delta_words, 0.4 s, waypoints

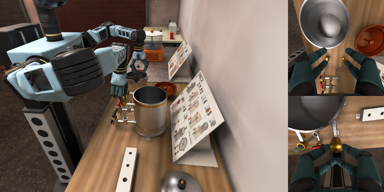R -123 414 630, -12 99 3, -20 0 -98, 23, tips 18 -20 130, 19 20 130, -19 5 125, -19 -5 125. L -36 433 975, 0 100 -1, 99 0 -10, 44, tips 19 30 131, 19 -30 131, -19 -30 131, -19 30 131. Base. Camera 634, -1 55 84, 100 2 0

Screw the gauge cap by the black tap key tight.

R right 6 up 1 away 10 cw 40 close 15t500530485i500456470m500474480r500526480 L right 0 tipaway 0 close 1t500500500i500500500m500500500r500500500 B500500500
